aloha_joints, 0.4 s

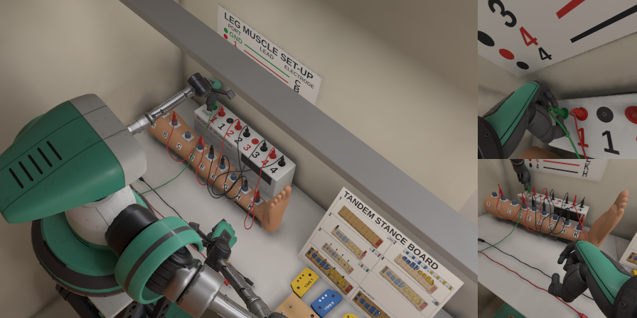R joints 43 69 -98 133 -5 -35 108, 274 -80 938, -7 50 -86, 99 13 0, 11, tips 17 28 106, 17 66 108, 7 43 74, -10 40 66, -22 39 59. L joints 38 12 -13 63 -3 -68 36, 636 285 966, 0 0 -100, -88 -47 0, 9, tips 18 -27 107, 19 -58 105, 7 -44 71, -10 -40 65, -21 -39 59. Torso joints 417. Base. Camera -263 -632 2420, 44 38 -81, 71 -70 6
[0.671, 0.214, -0.231, 1.105, -0.056, -1.194, 0.636, 0.10, 0.018, -0.027, 0.107, 0.019, -0.058, 0.105, 0.007, -0.044, 0.071, -0.010, -0.040, 0.065, -0.021, -0.039, 0.059, 0.758, 1.211, -1.702, 2.327, -0.090, -0.616, 1.892, 0.12, 0.017, 0.028, 0.106, 0.017, 0.066, 0.108, 0.007, 0.043, 0.074, -0.010, 0.040, 0.066, -0.022, 0.039, 0.059, 0.417, 0.000, 0.000, 0.000]

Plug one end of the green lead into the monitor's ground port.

[0.716, 0.209, -0.229, 1.042, -0.050, -1.176, 0.624, 0.18, 0.018, -0.028, 0.106, 0.015, -0.079, 0.108, 0.006, -0.044, 0.073, -0.010, -0.040, 0.066, -0.021, -0.039, 0.059, 0.766, 1.201, -1.702, 2.316, -0.072, -0.616, 1.884, 0.12, 0.017, 0.028, 0.106, 0.017, 0.065, 0.108, 0.007, 0.043, 0.073, -0.010, 0.040, 0.066, -0.022, 0.039, 0.059, 0.417, 0.000, 0.000, 0.000]
